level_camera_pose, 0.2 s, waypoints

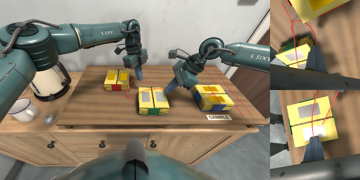R 137 338 336, -47 88 1, 1 -1 100, 0. L 23 340 422, 20 96 -18, 64 1 77, 0. Base. Head 0 45. Camera 1285, 0 71 71, 100 0 0
R534585334453588501501499600000 L506585356520596482564501577000 B500500500 E500500

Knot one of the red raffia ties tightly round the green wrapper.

R534585334454589501501499600000 L512589349515596477583500556000 E501500
